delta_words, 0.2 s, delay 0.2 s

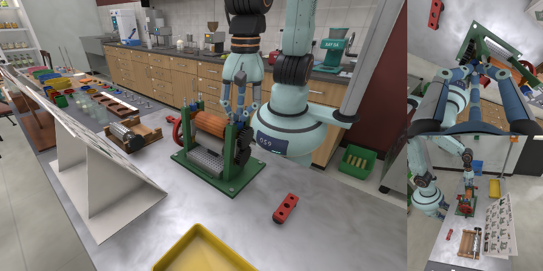R 87 210 442, 0 100 1, -73 0 68, 7, tips 0 -12 146, 9 5 147, -10 5 147. Base. Camera 424, -1 52 85, 100 1 0

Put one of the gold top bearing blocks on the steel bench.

R up 41 close 7t500513493i484490489m516490489 B500500500
